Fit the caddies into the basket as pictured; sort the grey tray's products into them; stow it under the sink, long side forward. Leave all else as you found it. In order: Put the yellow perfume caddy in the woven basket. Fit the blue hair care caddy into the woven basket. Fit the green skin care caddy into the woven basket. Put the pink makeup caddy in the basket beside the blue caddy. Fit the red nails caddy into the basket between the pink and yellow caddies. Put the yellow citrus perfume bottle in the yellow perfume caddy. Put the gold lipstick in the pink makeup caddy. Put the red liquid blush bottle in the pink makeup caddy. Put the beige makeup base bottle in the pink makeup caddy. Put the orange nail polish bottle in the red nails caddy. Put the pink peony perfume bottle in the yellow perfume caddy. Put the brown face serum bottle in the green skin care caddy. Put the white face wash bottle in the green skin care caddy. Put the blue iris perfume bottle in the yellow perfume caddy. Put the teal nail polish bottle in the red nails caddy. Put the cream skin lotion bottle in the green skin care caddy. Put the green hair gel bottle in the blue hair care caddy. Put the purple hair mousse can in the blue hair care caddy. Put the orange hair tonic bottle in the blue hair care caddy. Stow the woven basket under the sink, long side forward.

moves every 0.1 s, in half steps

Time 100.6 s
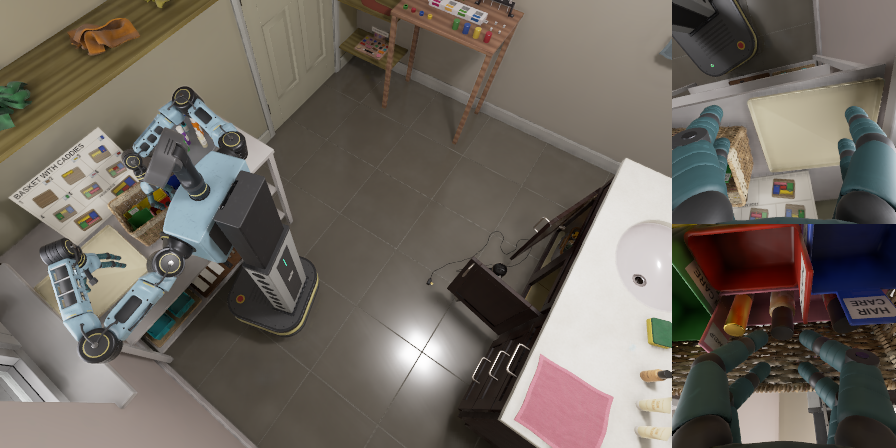C564 R313824436530588463577500563029t519477631i519522631m481523631r481478631e351756506 L288796349497600504424500435112t519566631i519434631m481434631r481566631e329759283

R509404543505510503500
R511408573507514507500
R514428598510518506500
R516456618512522507500
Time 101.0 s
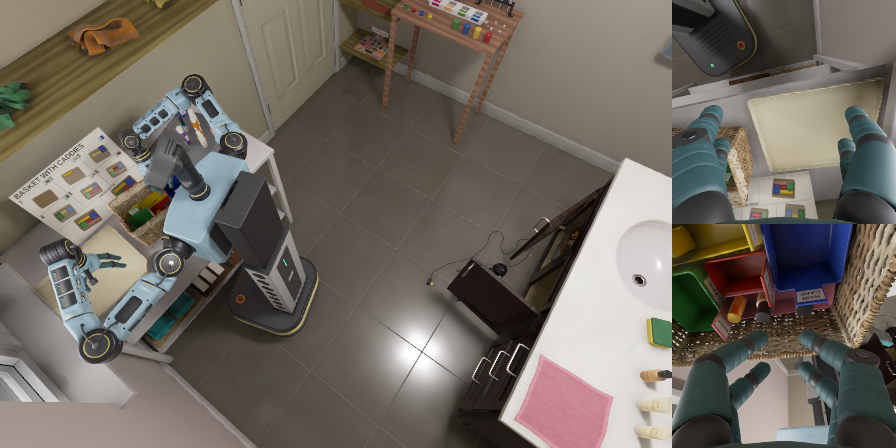C564 R315809449523591465583500556029t519477631i519522631m481523631r481478631e361749512 L288796348497600504424500435112t519566631i519434631m481434631r481566631e329759283

R520478628512524507500
R521492630515526507500
R521496630517528506500
R519498632519530507500e580508526
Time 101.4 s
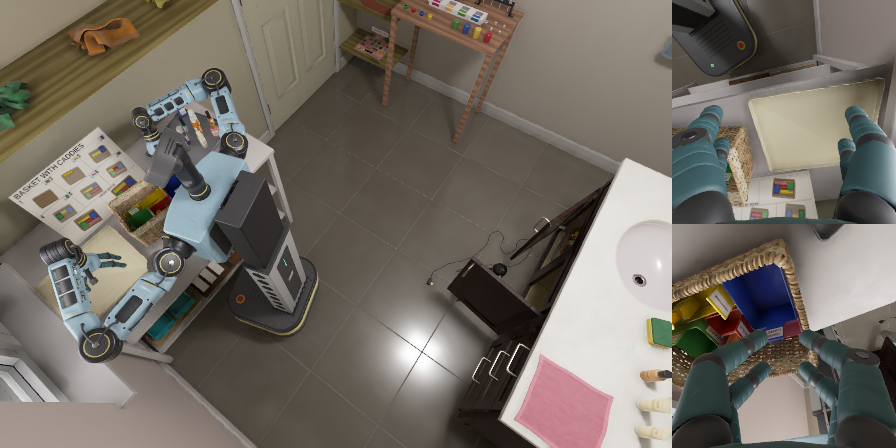C564 R318808472513594470591500541029t519477631i519522631m481523631r481478631e378750520 L288796349497600504424500435112t519566631i519434631m481434631r481566631e329759283

R518500631521532508500e579508521
R518500631522532506500
R519500632523532505500
R519500632524534503500
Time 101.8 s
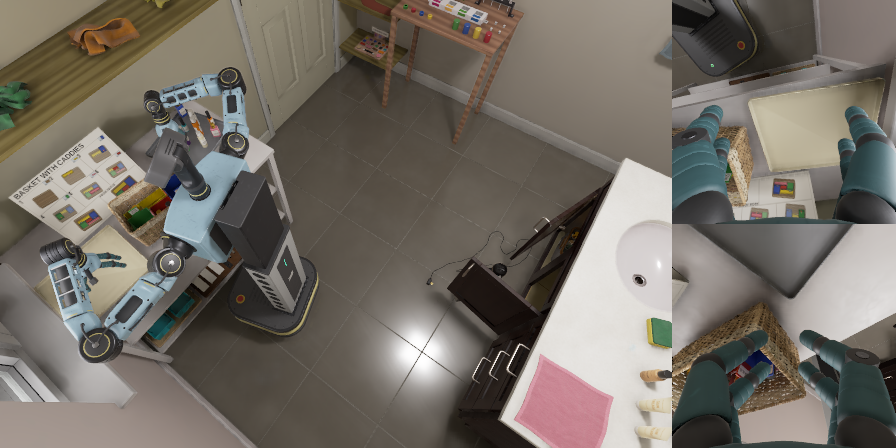C564 R321808495504598480597500522029t519477631i519522631m481523631r481478631e392752524 L288796349497600504424500435112t519566631i519434631m481434631r481566631e329759283

R519500632524534503500
R518500631524534503500
R518500631525534501500
R518500631524534499500
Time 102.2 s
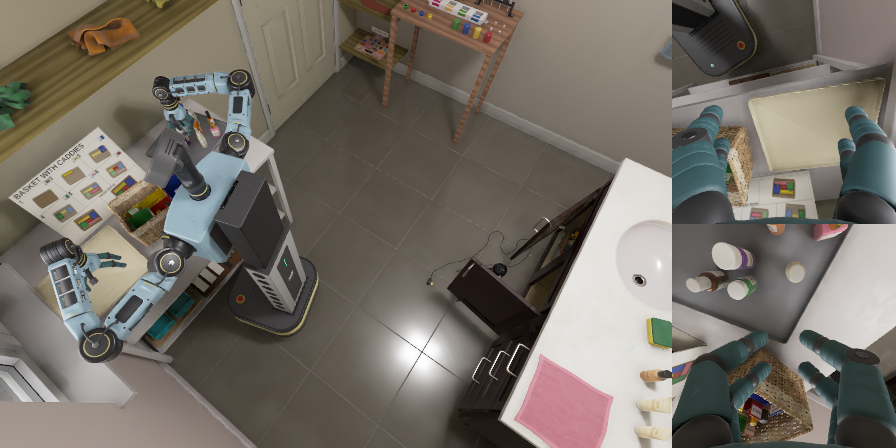C564 R323808519500600492600500502029t519477631i519522631m481523631r481478631e400755524 L288796349497600504424500435112t519566631i519434631m481434631r481566631e329759283

R518500631524532499500
R518500631523530498500e503496499
R518502631523530498500
R517508628521528497500
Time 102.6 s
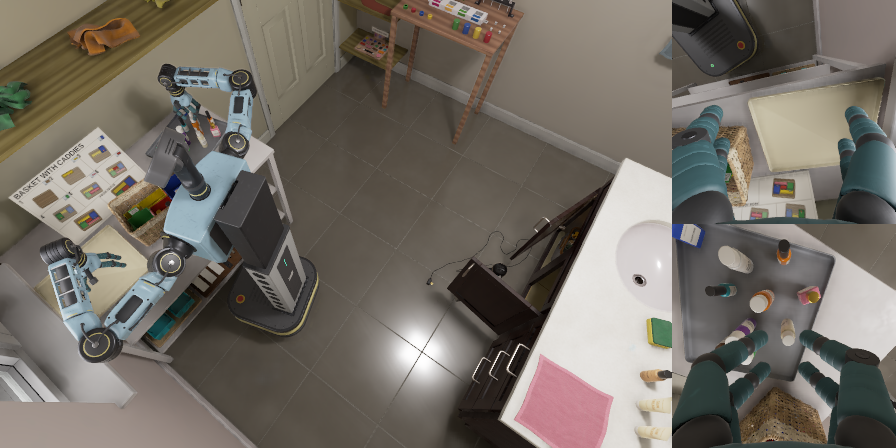C564 R326808542501600504598500483029t519477631i519522631m481523631r481478631e401756524 L288796349497600504424500435112t519566631i519434631m481434631r481566631e329759283

R518522624519526495500
R515550608518524497500
R512576587517520496500
R507584556514516497500
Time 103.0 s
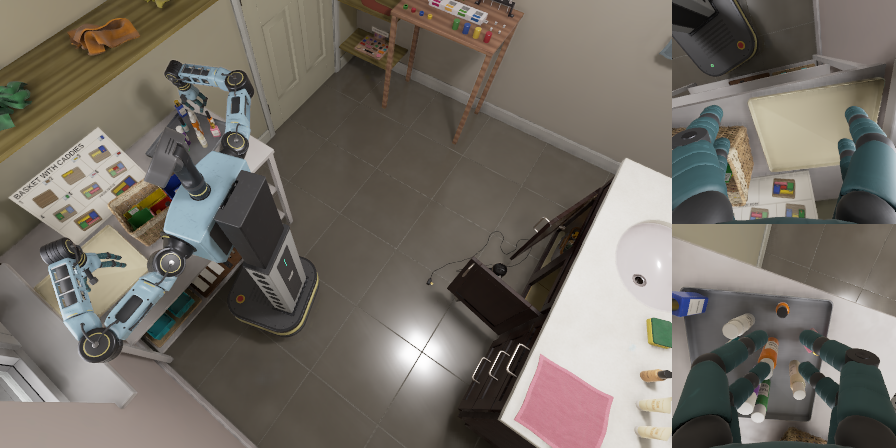C564 R328817560505599513595499469029t519477631i519522631m481523631r481478631e397756525 L288796349497600504424500435112t519566631i519434631m481434631r481566631e329759283

R505574529511512497500
R504546509
R503522502
hold
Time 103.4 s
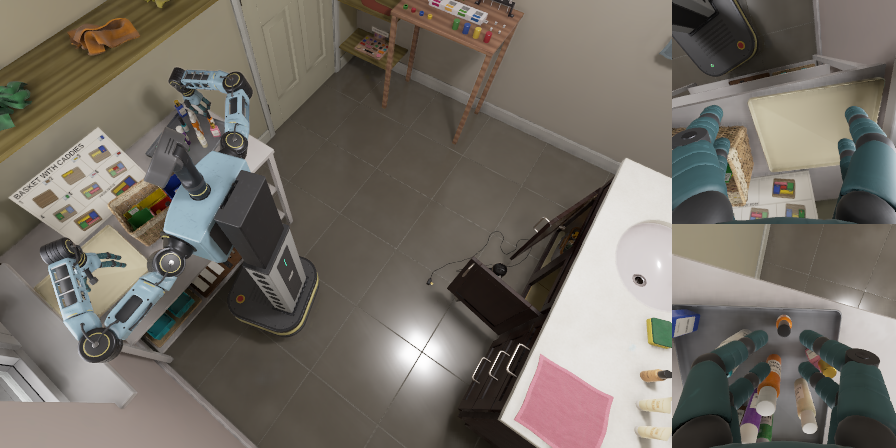C564 R329825563506598516594500465029t519477631i519522631m481523631r481478631e395758525 L288796349497600504424500435112t519566631i519434631m481434631r481566631e329759283

R503500499
hold
hold
hold
R502498497
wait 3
R499518497
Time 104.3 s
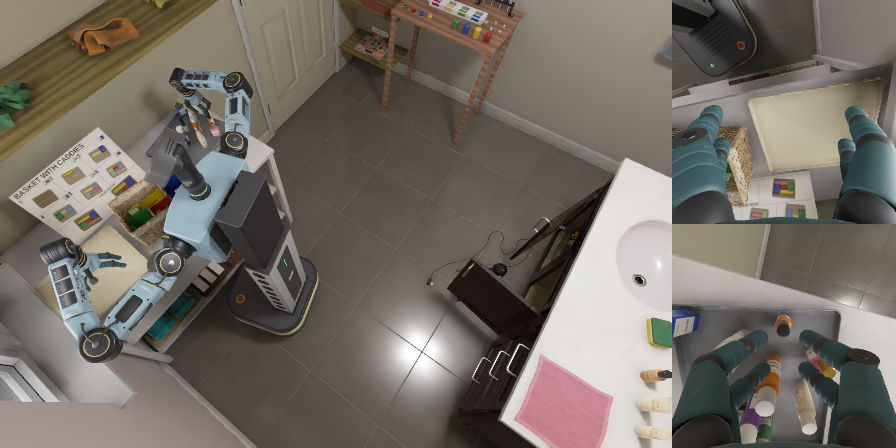C564 R329825563506598517594500465029t519477631i519522631m481523631r481478631e395758525 L288796349497600504424500435112t519566631i519434631m481434631r481566631e329759283

R499538497
R499550497
R501548498t500506500i500495500m500494500r500506500
R501534498t500512500i500489500m500488500r500512500
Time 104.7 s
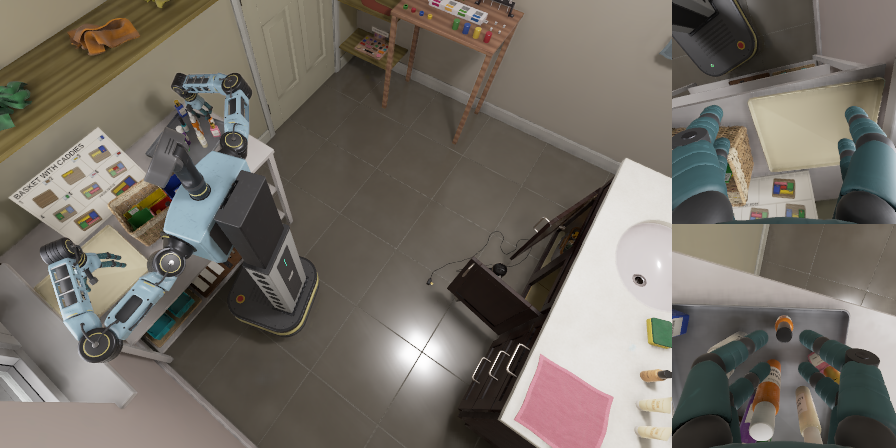C564 R328833563506598516594500465027t519479631i519522631m481522631r481479631e394760525 L288796349497600504424500435112t519566631i519434631m481434631r481566631e329759283

Ri500489500m500488500
Rt500503499i500496499m500496499r500504499
Rt500506497i500491496m500492496r500509496
Rt500510495i500484493m500486493r500514493
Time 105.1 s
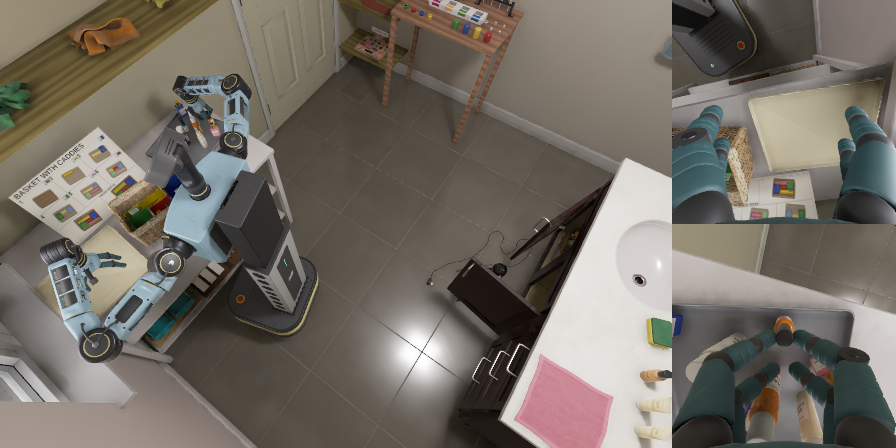C564 R328835562506598517594500465012t519486631i519515631m481512630r481489630e393760525 L288796349497600504424500435112t519566631i519434631m481434631r481566631e329759283

Rt500512495i500482492m500485493r500516493
Rt500512495i500481492m500489495
Ri500482492
R501486498
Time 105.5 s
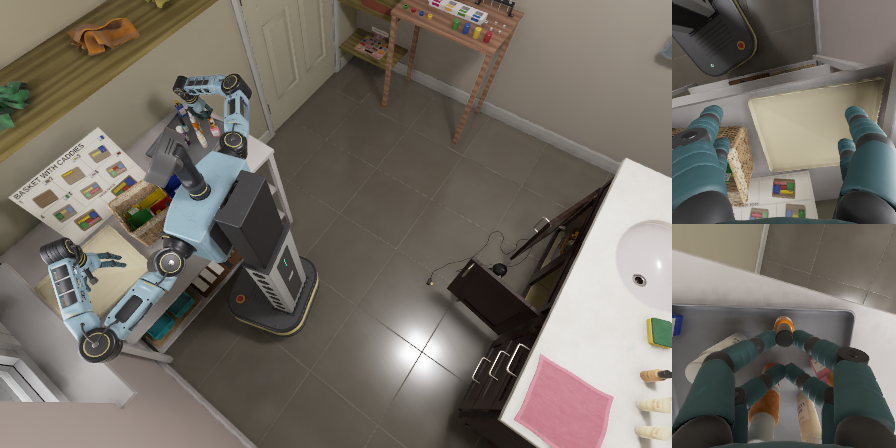C564 R328835562506598517594500465010t519487630i519514630m481506628r481495628e393760525 L288796349497600504424500435112t519566631i519434631m481434631r481566631e329759283

R501470498
R501442498
R502414497
R501390494500502500500
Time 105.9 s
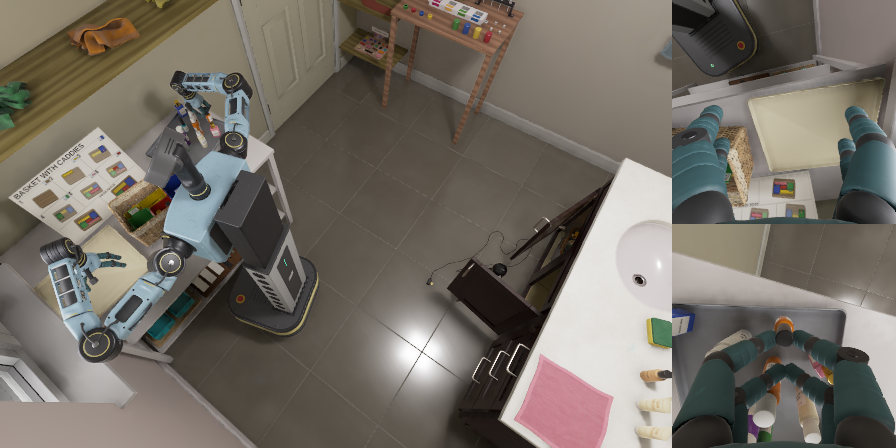C564 R328827562506598517594500465010t519487630i519514630m481506628r481495628e395759525 L288796349497600504424500435112t519566631i519434631m481434631r481566631e329759283

R500376486500504500500
R494376468500508500500
R488382448499512497500
R482398423499514497500
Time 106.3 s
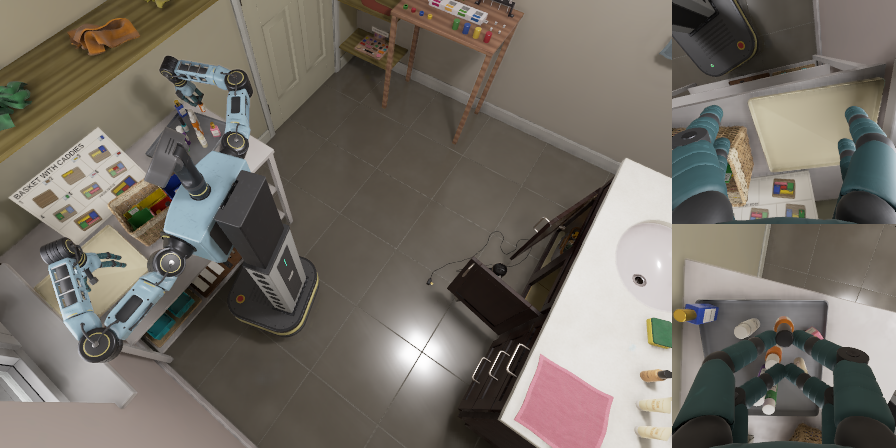C564 R327805558506598516592501461010t519487630i519514630m481506628r481495628e397755524 L288796349497600504424500435112t519566631i519434631m481434631r481566631e329759283

R476418403499516497500
R472444386500516500500e480474495
R469464375500518500500e474472493
R470482371498518499500
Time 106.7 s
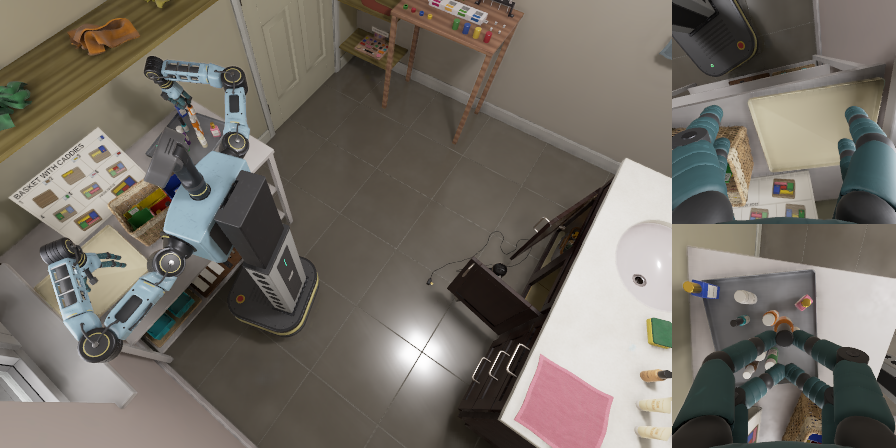C564 R322794539508598516588501453010t519487630i519514630m481506628r481495628e394750524 L288796349497600504424500435112t519566631i519434631m481434631r481566631e329759283

R469494368498520499500
R468498370498520499500
R468500370498522499500
R469500368497522501500e438472478
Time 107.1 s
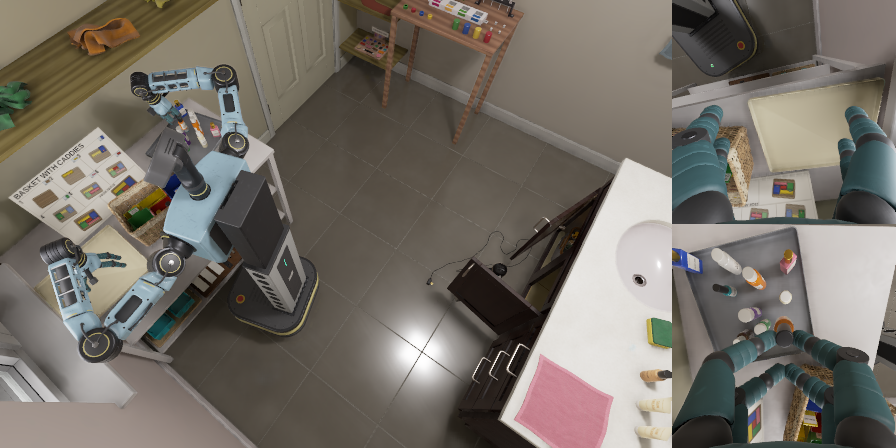C564 R316793517510598516582501442010t519487630i519514630m481506628r481495628e386747522 L288796349497600504424500435112t519566631i519434631m481434631r481566631e329759283

R467500367497522501500
R467500367497522501500
R469502368498520499500
R469502368497520501500
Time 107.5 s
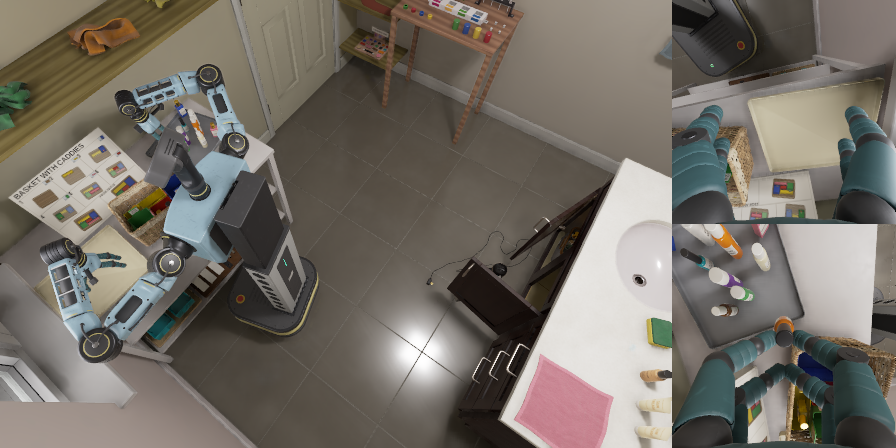C564 R310793493512598514573501432010t519487630i519514630m481506628r481495628e374742517 L288796349497600504424500435112t519566631i519434631m481434631r481566631e329759283

R469500368497520501500
R469500368497522501500e421476442
R469500368497520501500
R469502368497520501500
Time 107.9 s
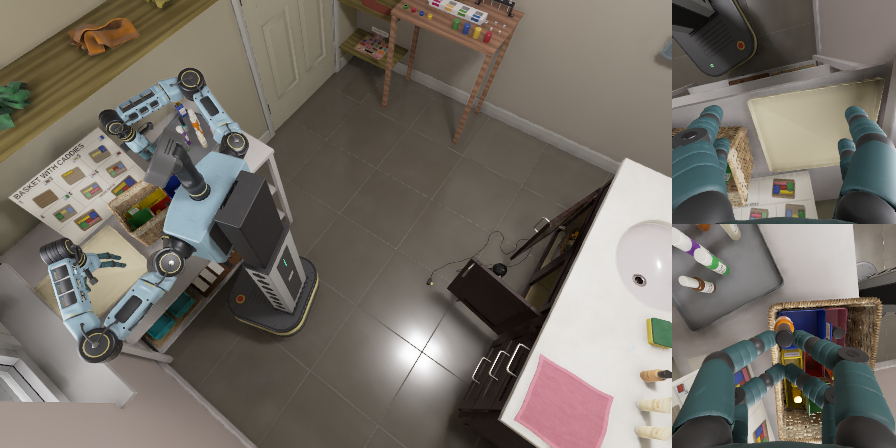C564 R304793470514598512565501424010t519487630i519514630m481506628r481495628e360738507 L288796349497600504424500435112t519566631i519434631m481434631r481566631e329759283

R468504370497518501500
R469518375497518501500
R474540390497516501500
R484576424499514502500
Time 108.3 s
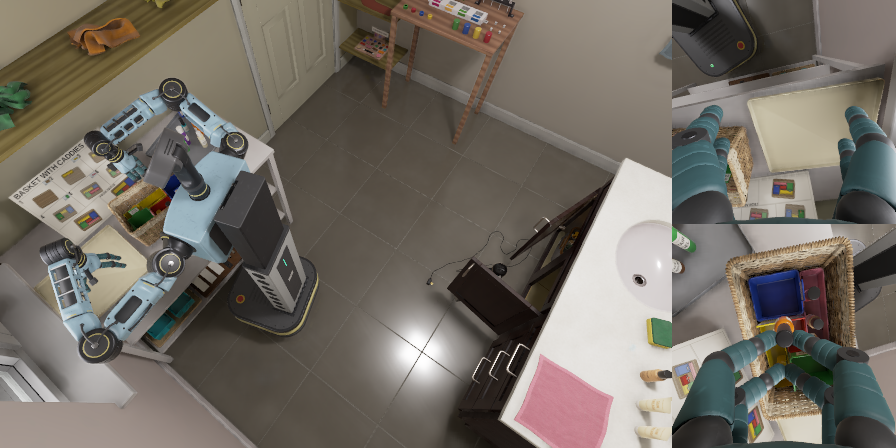C564 R298796448515598511556500417010t519487630i519514630m481506628r481495628e347737494 L288796348497600504424500435112t519566631i519434631m481434631r481566631e329759283

R494602461499512502500
R500604488499510502500
R503586499497508501500
R504552500
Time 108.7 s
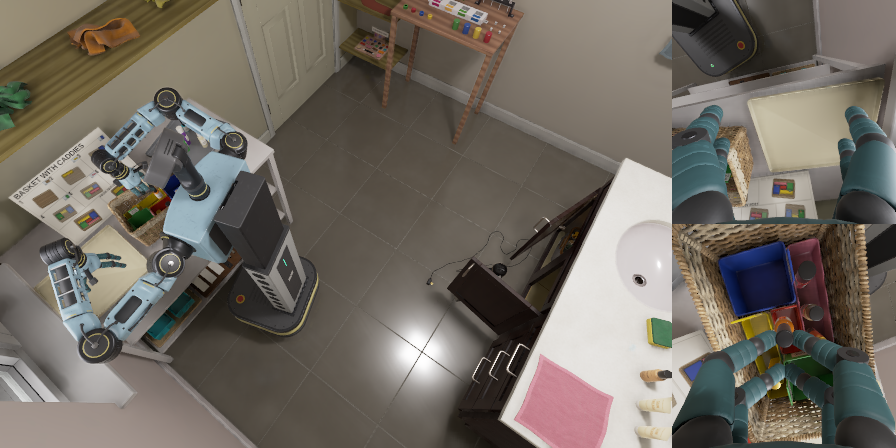C564 R297813444516598509551500414010t519487630i519514630m481506628r481495628e342744491 L288796349497600504424500435112t519566631i519434631m481434631r481566631e329759283

hold
R503506499
hold
hold
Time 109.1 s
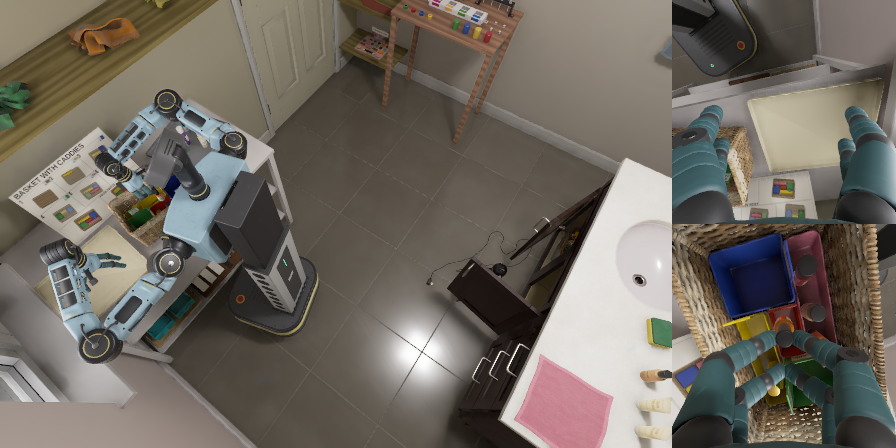C564 R297816443515598509550500413010t519487630i519514630m481506628r481495628e342746491 L288796348497600504424500435112t519566631i519434631m481434631r481566631e329759283

hold
hold
R503498502
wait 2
R504520505
R506542506
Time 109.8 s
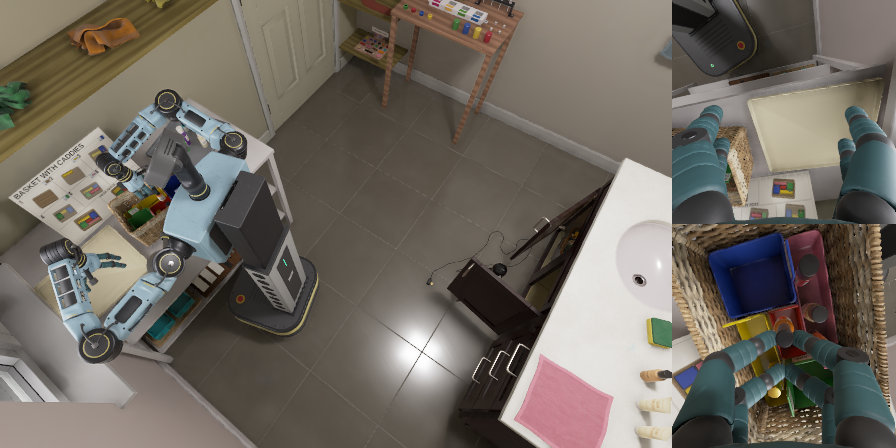C564 R297817444515598509550500413010t519487630i519514630m481506628r481495628e342746492 L288796348497600504424500435112t519566631i519434631m481434631r481566631e329759283

R506568506
R505580503e486532492
R503574502
R503556499t500508497i500486494m500492496r500507496
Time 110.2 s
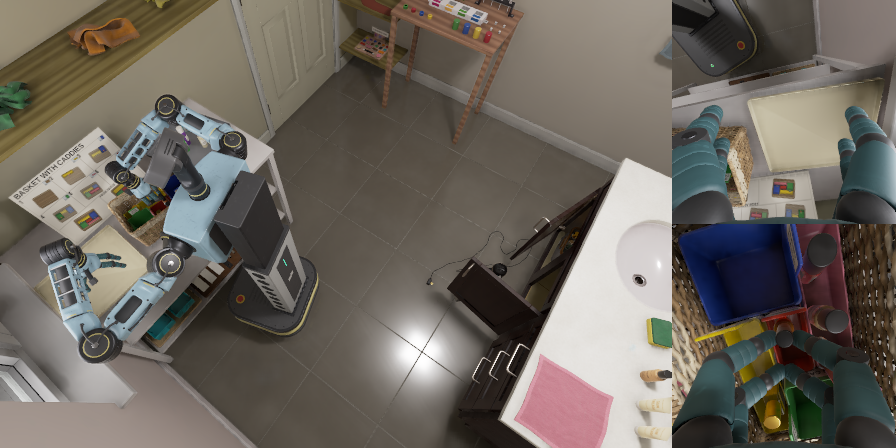C564 R297831444516598509550500413010t519487630i519514630m481506628r481495628e340751491 L288796349497600504424500435112t519566631i519434631m481434631r481566631e329759283

R503532499t500503499i500495498m500497499r500502499
Rt500499500i500501500m500501500r500499500
Rt500497500i500503500m500503500r500497500
Rt500496500i500504500m500504500r500496500
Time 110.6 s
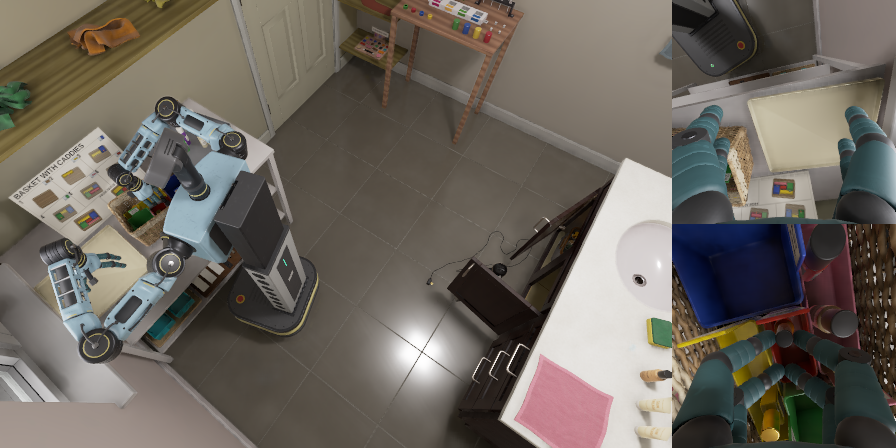C564 R297834444515598509550500413015t519485630i519516630m481508628r481492628e340753490 L288796349497600504424500435112t519566631i519434631m481434631r481566631e329759283

hold
Ri500501500m500505501r500494501
Rt500499500i500501500m500506502r500493502
Rt500499500m500507502r500493502
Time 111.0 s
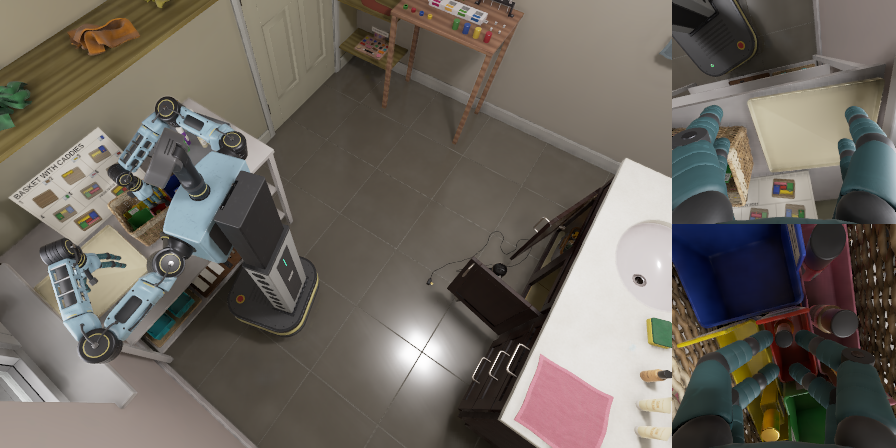C564 R297834444515598509550500413020t519482631i519518630m481514629r481486629e340753490 L288796349497600504424500435112t519566631i519434631m481434631r481566631e329759283

Rt500499500m500506502r500494502
hold
Rt500499501i500501501r500497501
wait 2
R503476502
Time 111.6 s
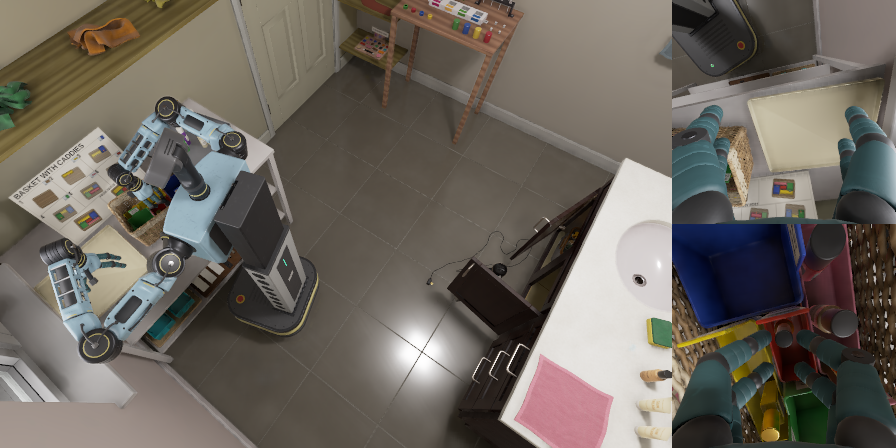C564 R297834444515598509550500413023t519481631i519520631m481518631r481481631e340753491 L288796349497600504424500435112t519566631i519434631m481434631r481566631e329759283

R503450502t500495500i500504500m500506501r500495501
R505418510501498498500r500495500
R509400520501494498500m500505500
R520398543502490497500
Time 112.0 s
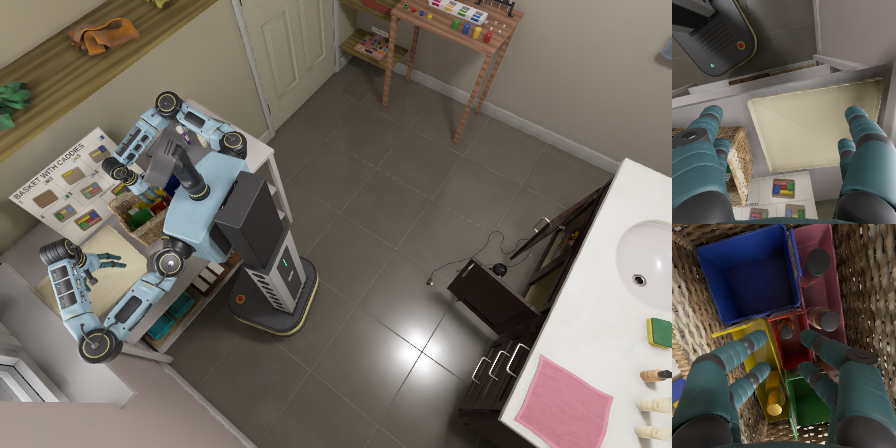C564 R298822445516598509551500414031t519476631i519523631m481523631r481477631e342748492 L288796348497600504424500435112t519566631i519434631m481434631r481566631e329759283

R530412570502488497500
R540442595502484497500
R545468610503482495500
R550488618503480495500
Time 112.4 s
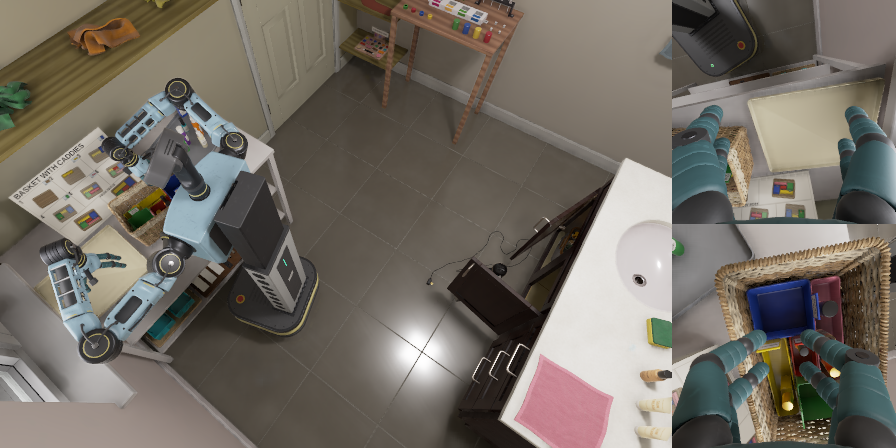C564 R304810460516598512559500419032t519476631i519524631m481524631r481476631e352742503 L288796349497600504424500435112t519566631i519434631m481434631r481566631e329759283

R550496620506478494500
R551500619506476494500e576504556
R551500619506476494500e577506550
R551500619506476494500e579512547
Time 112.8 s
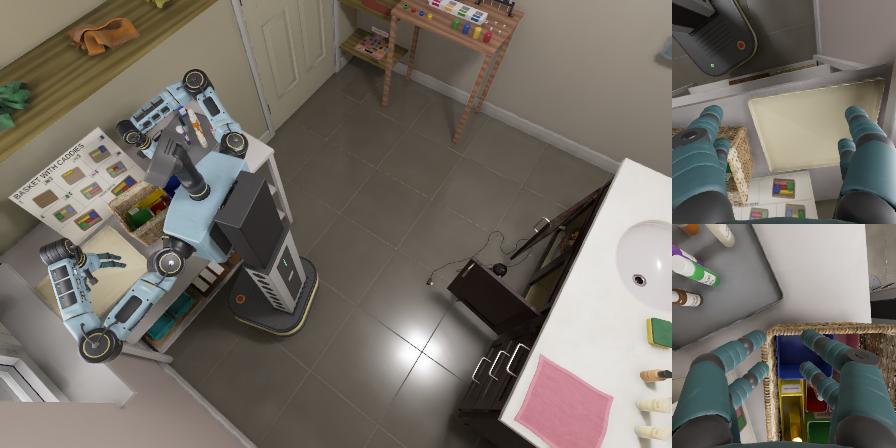C564 R312809481516597516569500428032t519476631i519524631m481524631r481476631e366743514 L288796349497600504424500435112t519566631i519434631m481434631r481566631e329759283

R550500620506476494500e584514543
R550500620506474494500
R550502620506474494500
R550500620508476495500
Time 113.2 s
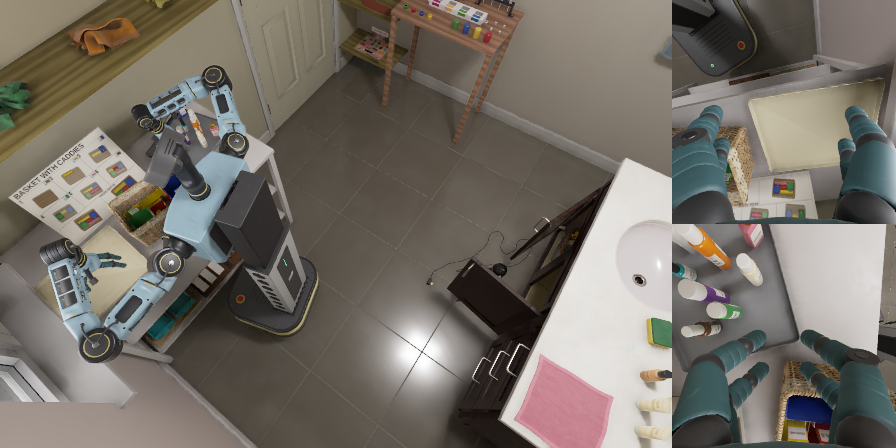C564 R321809502516596521580500439032t519476631i519524631m481524631r481476631e382747521 L288796349497600504424500435112t519566631i519434631m481434631r481566631e329759283

R551500619507476497500
R551500619507476497500
R551502619507478497500
R551512619508478495500
